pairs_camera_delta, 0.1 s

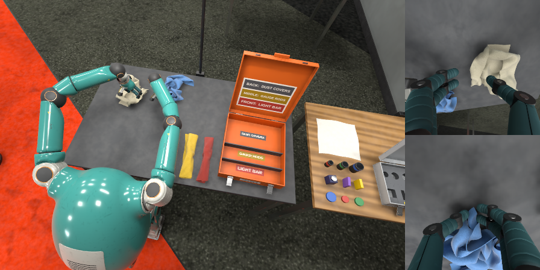R -254 -227 1352, 2 32 95, -83 -52 19, 13, tips 0 -15 145, 12 16 147, -12 14 147. L -410 -248 1231, 0 27 96, -91 -40 11, 50, tips 0 34 145, 12 -33 146, -12 -33 147. Base. Camera 1124, 5 -46 -89

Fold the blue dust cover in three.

R: position x=+1 y=+1 z=+2 rotation rx=-0.2 ry=+0.2 rz=-0.1 grip=-10 thumb thumb_x=+0 thumb_y=+5 thumb_z=+0 index index_x=+0 index_y=-5 index_z=+0 middle middle_x=+0 middle_y=-6 middle_z=+0 | L: position x=+0 y=+0 z=+0 grip=+1 thumb thumb_x=+0 thumb_y=-1 thumb_z=+0 index index_x=+0 index_y=+1 index_z=+0 middle middle_x=+0 middle_y=+1 middle_z=+0 | base forward=+0 left=+0 turn_left=+0.0
